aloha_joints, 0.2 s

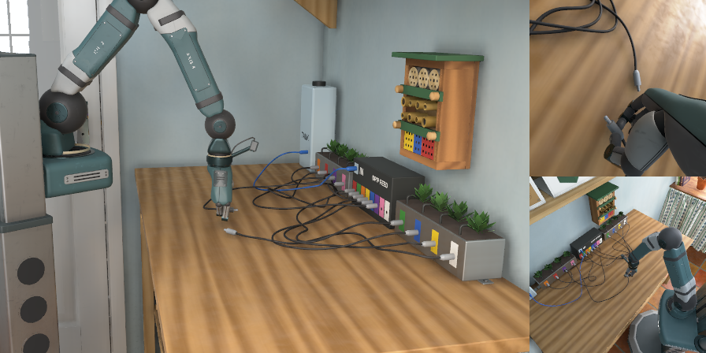R joints 40 30 127 25 96, 380 -227 24, 42 43 -80, -58 -55 -60, 0, tips 18 36 106, 19 58 107, 6 44 63. Torso joints 649. Base. Camera -629 -1430 479, 67 71 -22, 73 -69 2
[0.699, 0.516, 2.210, 0.435, 1.676, 0.00, 0.018, 0.036, 0.106, 0.019, 0.058, 0.107, 0.006, 0.044, 0.063, 0.649, 0.000, 0.000, 0.000]

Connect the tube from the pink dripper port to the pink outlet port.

[0.710, 0.503, 2.262, 0.255, 1.412, 0.00, 0.019, 0.045, 0.101, 0.020, 0.049, 0.102, 0.006, 0.044, 0.063, 0.649, 0.000, 0.000, 0.000]
